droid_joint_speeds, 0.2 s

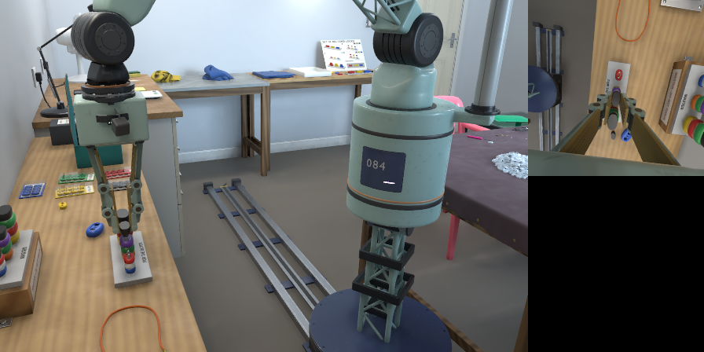R joints 19 49 95 0 35 -74, 815 -272 96, 0 0 -100, 82 -57 0, 20. Torso joints 223. Base. Camera 1313 403 485, -77 -53 -35, -57 82 0

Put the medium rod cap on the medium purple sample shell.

[0.00, 0.04, 0.01, 0.00, -0.05, 0.00, 0.93, 0.000, 0.000, 0.000, 0.00]
